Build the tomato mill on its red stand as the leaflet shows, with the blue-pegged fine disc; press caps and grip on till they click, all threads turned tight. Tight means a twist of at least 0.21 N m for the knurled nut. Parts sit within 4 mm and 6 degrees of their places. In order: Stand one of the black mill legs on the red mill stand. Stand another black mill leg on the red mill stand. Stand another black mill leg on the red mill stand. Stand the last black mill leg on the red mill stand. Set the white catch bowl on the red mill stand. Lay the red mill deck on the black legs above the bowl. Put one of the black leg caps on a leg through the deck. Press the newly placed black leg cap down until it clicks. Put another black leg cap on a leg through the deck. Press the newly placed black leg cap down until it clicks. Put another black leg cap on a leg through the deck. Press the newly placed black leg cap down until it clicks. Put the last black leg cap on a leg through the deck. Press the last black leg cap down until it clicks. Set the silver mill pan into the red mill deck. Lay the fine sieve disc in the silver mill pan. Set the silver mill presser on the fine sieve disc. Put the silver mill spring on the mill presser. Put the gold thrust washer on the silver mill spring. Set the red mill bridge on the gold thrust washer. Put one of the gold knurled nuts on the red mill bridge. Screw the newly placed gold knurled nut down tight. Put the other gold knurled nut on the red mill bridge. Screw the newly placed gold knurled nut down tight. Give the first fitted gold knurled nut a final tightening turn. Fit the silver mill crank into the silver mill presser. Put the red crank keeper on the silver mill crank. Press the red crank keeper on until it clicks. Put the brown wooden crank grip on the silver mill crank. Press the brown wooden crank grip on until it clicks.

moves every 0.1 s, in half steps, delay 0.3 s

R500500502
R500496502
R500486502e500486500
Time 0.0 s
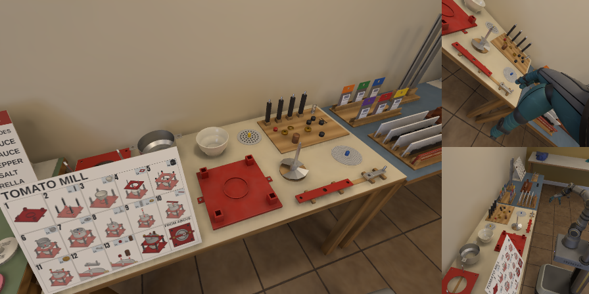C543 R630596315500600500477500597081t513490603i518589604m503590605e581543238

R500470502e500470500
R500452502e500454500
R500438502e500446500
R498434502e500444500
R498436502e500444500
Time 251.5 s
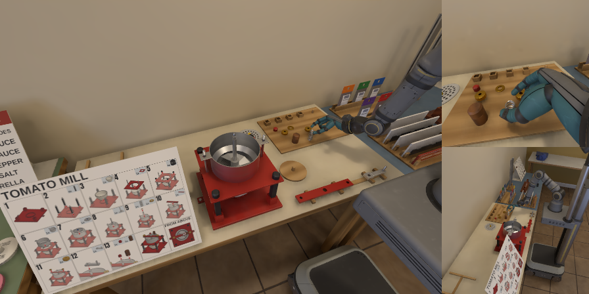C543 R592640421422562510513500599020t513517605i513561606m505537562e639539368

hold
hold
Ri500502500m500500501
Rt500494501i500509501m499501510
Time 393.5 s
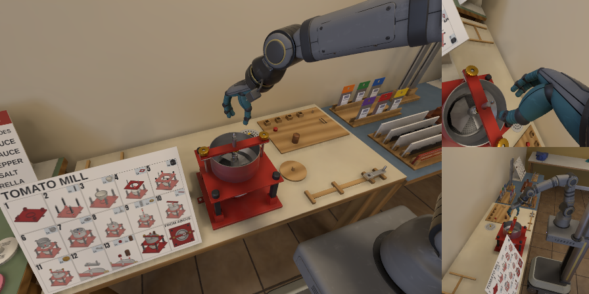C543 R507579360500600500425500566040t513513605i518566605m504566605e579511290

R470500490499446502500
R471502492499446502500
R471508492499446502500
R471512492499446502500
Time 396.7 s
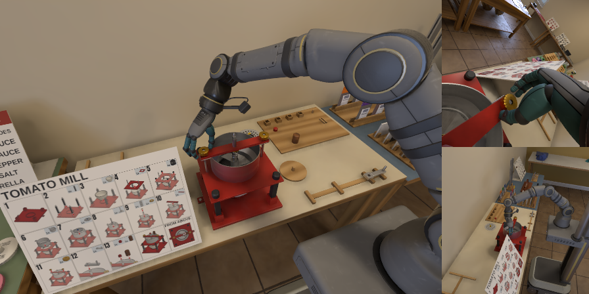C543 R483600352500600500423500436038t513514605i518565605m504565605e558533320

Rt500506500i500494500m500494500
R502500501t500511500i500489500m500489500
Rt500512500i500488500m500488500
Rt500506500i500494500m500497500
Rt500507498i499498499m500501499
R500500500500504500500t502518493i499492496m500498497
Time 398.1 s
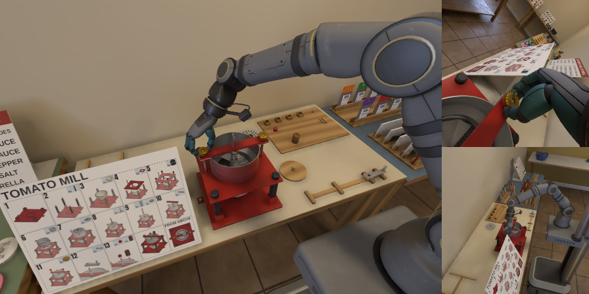C543 R483601352500600500407500464020t510522604i517555605m503554605e561526314

hold
R500498500500504500500
R500498500500516500500t508528489
R500498500500530500500
R502498501500542500500
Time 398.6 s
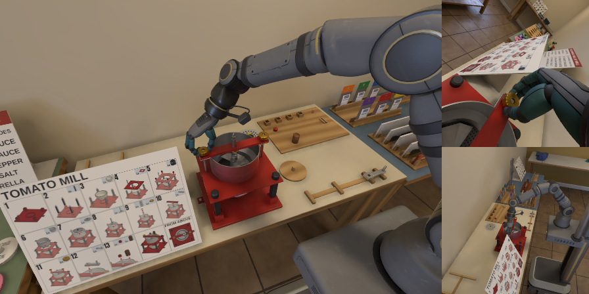C543 R483601352500600500405500469020t510523604i517555605m504554604e561526313

R502498501500546500500
R502498501500548500500
R502498501500550500500
R502498501500550500500
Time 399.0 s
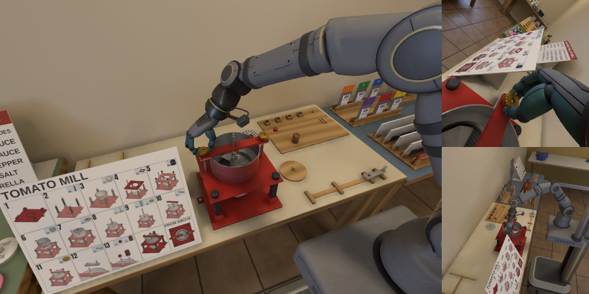C543 R483601352500600500401500484020t511522604i517555605m504554604e562523310

R502498501500550500500
R502498501500550500500
R502498501500550500500
R502498501500550500500
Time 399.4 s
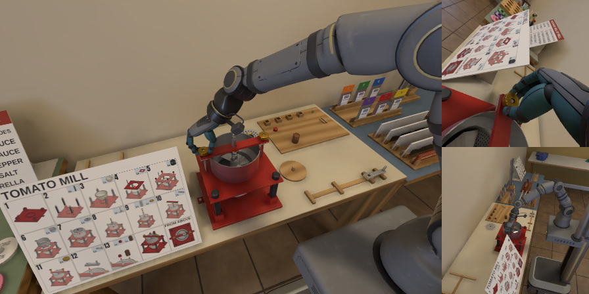C543 R483601352500600500401500511020t511522604i517555605m504554604e563520305

R501498503502550501500t509528488
R501498503502550501500
R501498503501550503500
R502498501499550502500
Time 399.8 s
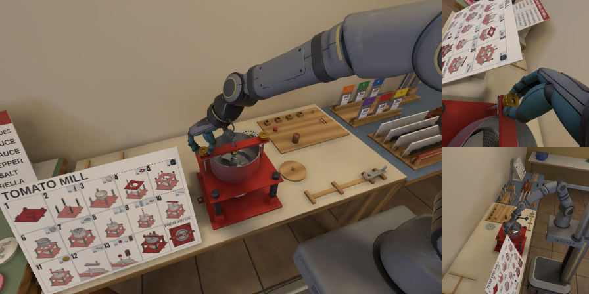C543 R484601352500600499407501537020t510523604i517555605m504554604e562518299

R502498501499548502500
R501498503500540500500
R501498503500530500500
R501498503500522500500
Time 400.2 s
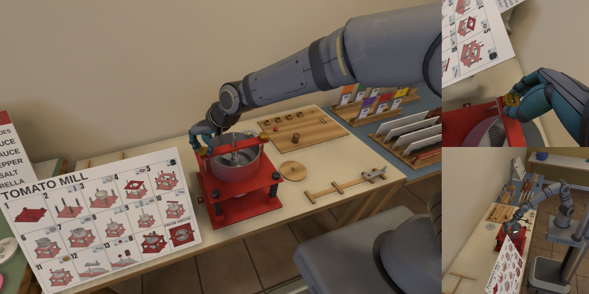C543 R484601352499600500420500560020t511523604i517555605m504555604e559518293

R503500503500518500500
R504500501500518500500
R504500501500518500500
R501500503500518500500t510527489i499482493m500492497
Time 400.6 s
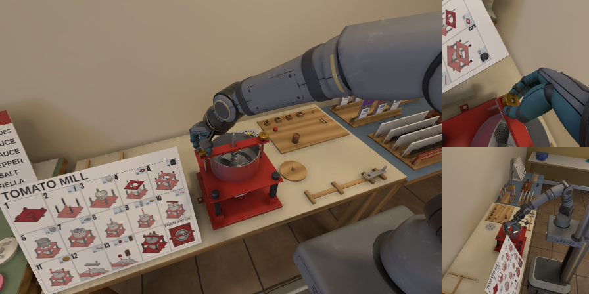C543 R483601352499600500431500572020t511523604i517555605m504555604e556519288

R501498503500518500500
R501498503500518500500
R502498501500518500500
R504500501500518500500
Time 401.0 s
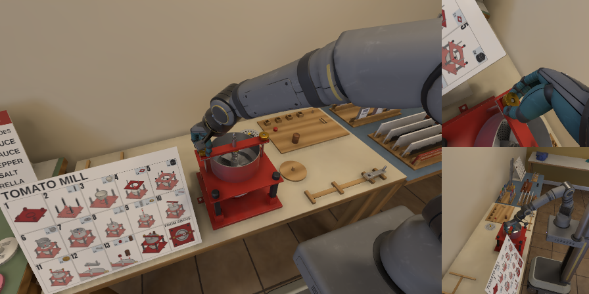C543 R484601352499600500438500578020t511523604i517556605m504555604e554519286

R503498503499518502500
R503498503500518500500
R501498503500518500500
R502498501500498500500
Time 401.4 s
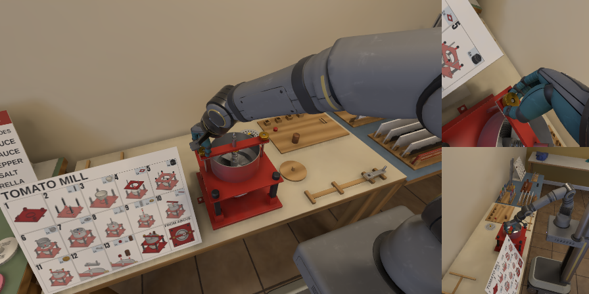C543 R484601352499600500445500584020t511523604i517556605m503555604e552520283

hold
hold
hold
hold
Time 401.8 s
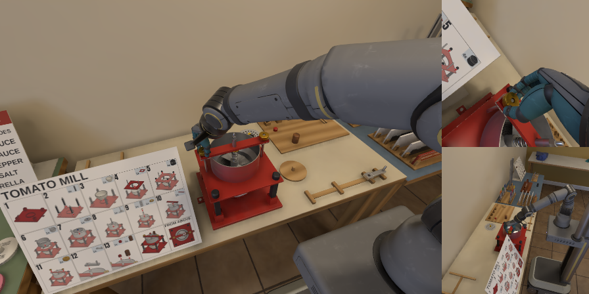C543 R484601352499600500449499586019t511523604i517556605m503555604e552521282

Rt511527489m500493498
R501498503500508500500
R501500503500518500500
R501500503500528500500
R502498501500536500500
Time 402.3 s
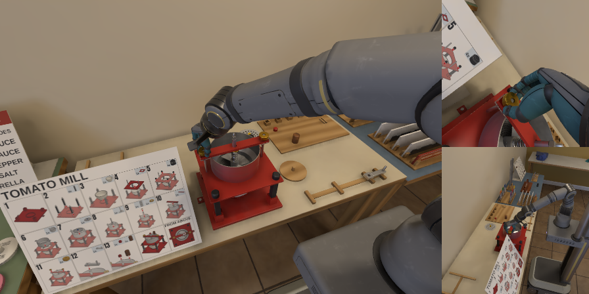C543 R484601352498600500447499585020t512523604i517556605m503554605e552521282

R502498501500532500500
hold
hold
hold
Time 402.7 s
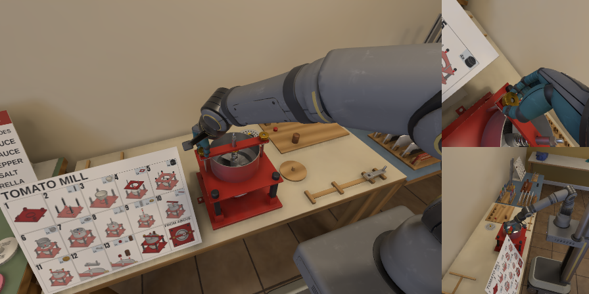C543 R484601352499600500459499591019t512523604i517556605m503554605e549523278

hold
hold
R501498503498508499500
R503500503497520501500
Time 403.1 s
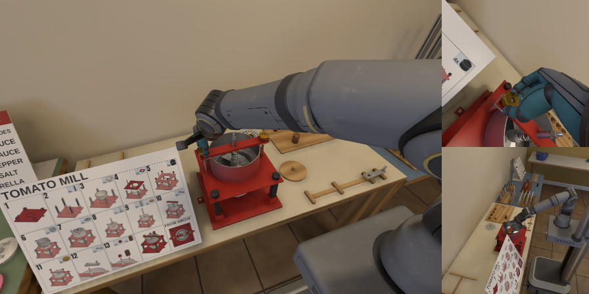C543 R484601352499600500464499593019t511523604i517556605m503554605e548524277

R503500503497530501500
R502498501500536500500
R502498501500532500500
hold
hold
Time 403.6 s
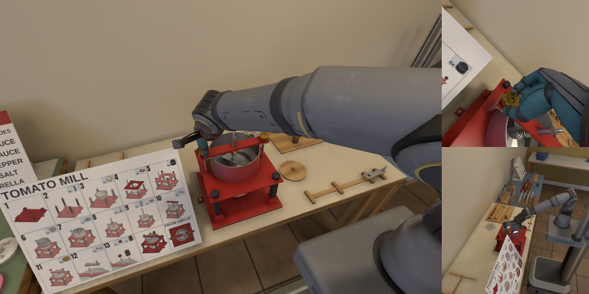C543 R484601352498600499476500597019t511523604i517556605m503554605e545526275

hold
hold
Rt513527488i500481492
Rt511521493i500485495m500495498
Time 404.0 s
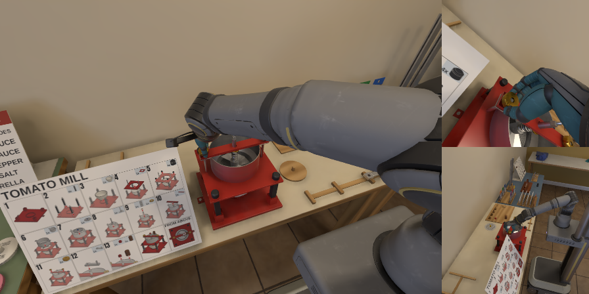C543 R484601352498600500484500599019t510523604i518555605m503554605e544528274

Rt504507499i499495499m500498500
Rt500499500i498501500m500501500
R501496503t500499500i499502500m500502500
R501498503500502500500t501499500i499502500m500502500
Rt501498500i499502500m500503500
Rt501494500i499505500m500506500
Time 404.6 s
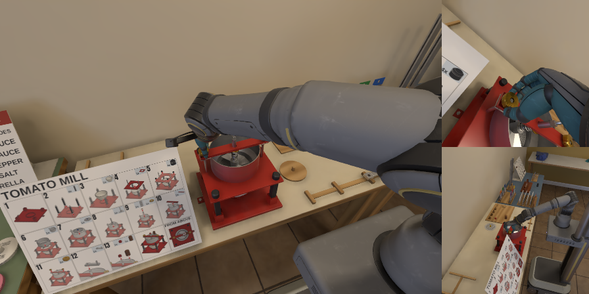C543 R484601352498600500484500599023t509521604i518557605m503555605e543528274

Rt503492500i500507500m500508500
Rt503494500i501505500
R502496501t502501500i501498500m501500500
R502480501t501504500
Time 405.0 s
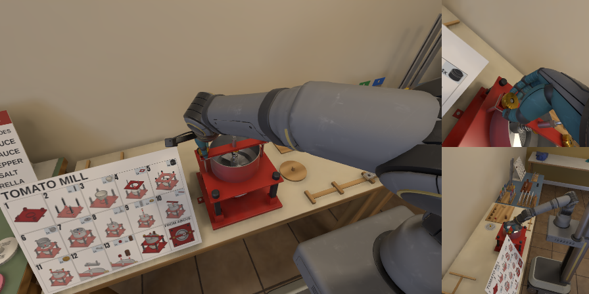C543 R484600352498600500485500599033t510516604i517562605m503561605e543528274

R504458501i500497500
R517440506
R536432512
R568434524500498500500
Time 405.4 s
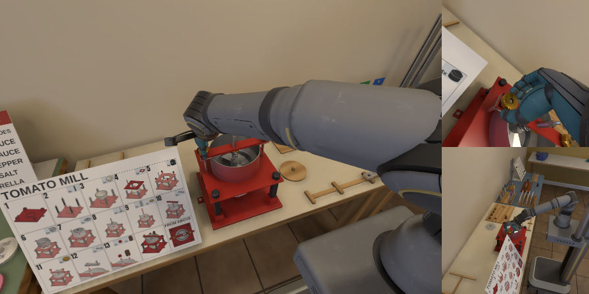C543 R484598352498600500485500599032t513517604i518561605m504561605e544527274

R598440534500496500500
R620456544
R632472548499496497500
R635496551499494497500
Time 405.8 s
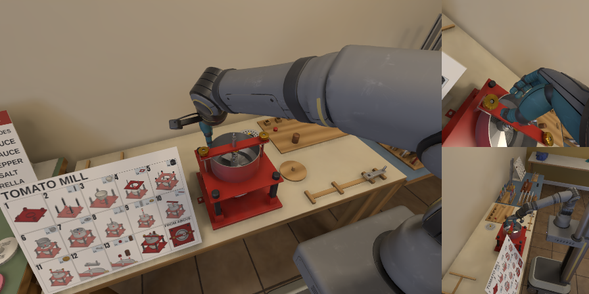C543 R492588355498600500484499599031t513518604i518561605m504561605e552521274

R634516553
R633532555499496497500
R633538557499496497500
R631546556
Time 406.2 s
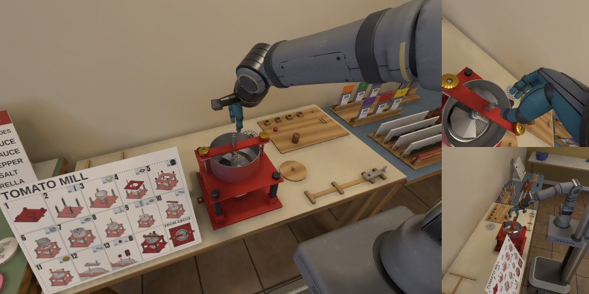C543 R513585362498600500481500598031t513518604i518561605m504561605e567513278

R628552557500496500500
R627556555
R625558554500496500500
R622554551
